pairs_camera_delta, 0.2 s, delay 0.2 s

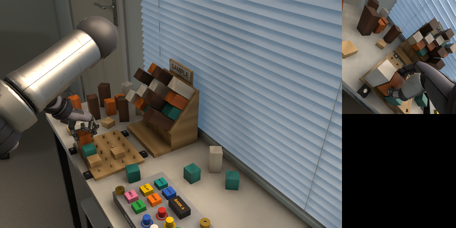R -274 66 1049, 0 85 52, 85 -27 44, 31, tips 13 16 105, 20 60 105, 5 60 105, -9 36 47. Base. Camera 1390, 0 -86 -51

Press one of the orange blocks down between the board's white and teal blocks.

position x=+0 y=+5 z=+3 grip=-15 thumb thumb_x=+1 thumb_y=+16 thumb_z=-4 index index_x=-1 index_y=-8 index_z=-1 middle middle_x=+0 middle_y=-7 middle_z=-2 ring ring_x=+0 ring_y=+0 ring_z=+1
